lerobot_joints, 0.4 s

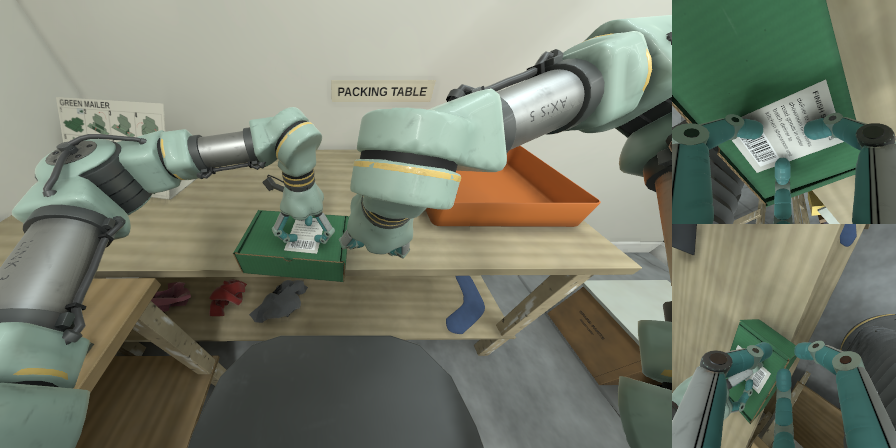R joints 121 21 -90 136 -124 112 88, 387 -67 171, 50 -4 -86, -85 16 -50, 30, tips 0 -24 147, 20 11 146, -19 11 147. L joints 98 23 -88 101 -123 114 38, 490 67 76, 6 0 -100, 100 -3 6, 48, tips 0 32 133, 28 -17 134, -27 -17 134. Torso joints 195. Base. Head 0 42. Camera 107 -2 457, 74 0 -67, 0 -100 0
{"right_j1.pos": 121.5, "right_j2.pos": 21.1, "right_j3.pos": -90.4, "right_j4.pos": 135.7, "right_j5.pos": -124.5, "right_j6.pos": 111.8, "right_j7.pos": 87.6, "right_grip.pos": 21, "right_thumb_x.pos": 0.0, "right_thumb_y.pos": -23.7, "right_thumb_z.pos": 146.5, "right_index_x.pos": 19.7, "right_index_y.pos": 11.1, "right_index_z.pos": 146.4, "right_middle_x.pos": -19.4, "right_middle_y.pos": 11.0, "right_middle_z.pos": 146.6, "left_j1.pos": 98.0, "left_j2.pos": 23.4, "left_j3.pos": -87.8, "left_j4.pos": 100.5, "left_j5.pos": -122.7, "left_j6.pos": 113.5, "left_j7.pos": 38.3, "left_grip.pos": 34, "left_thumb_x.pos": 0.0, "left_thumb_y.pos": 31.8, "left_thumb_z.pos": 132.6, "left_index_x.pos": 27.7, "left_index_y.pos": -16.7, "left_index_z.pos": 133.8, "left_middle_x.pos": -26.9, "left_middle_y.pos": -17.5, "left_middle_z.pos": 133.8, "t1.pos": 194.9, "forward.pos": 0.0, "left.pos": 0.0, "turn_left.pos": 0.0, "pan.pos": -0.1, "tilt.pos": 42.1}

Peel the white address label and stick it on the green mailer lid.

{"right_j1.pos": 106.8, "right_j2.pos": 3.9, "right_j3.pos": -84.7, "right_j4.pos": 112.7, "right_j5.pos": -119.3, "right_j6.pos": 118.3, "right_j7.pos": 118.9, "right_grip.pos": 47, "right_thumb_x.pos": 0.0, "right_thumb_y.pos": -41.7, "right_thumb_z.pos": 146.5, "right_index_x.pos": 35.7, "right_index_y.pos": 21.1, "right_index_z.pos": 146.4, "right_middle_x.pos": -35.4, "right_middle_y.pos": 21.0, "right_middle_z.pos": 146.6, "left_j1.pos": 101.6, "left_j2.pos": 23.1, "left_j3.pos": -87.3, "left_j4.pos": 99.3, "left_j5.pos": -120.8, "left_j6.pos": 115.7, "left_j7.pos": 36.4, "left_grip.pos": 34, "left_thumb_x.pos": 0.0, "left_thumb_y.pos": 32.7, "left_thumb_z.pos": 133.4, "left_index_x.pos": 28.0, "left_index_y.pos": -16.3, "left_index_z.pos": 132.8, "left_middle_x.pos": -28.0, "left_middle_y.pos": -16.7, "left_middle_z.pos": 132.5, "t1.pos": 194.9, "forward.pos": 0.1, "left.pos": 0.1, "turn_left.pos": 0.0, "pan.pos": 0.1, "tilt.pos": 42.1}
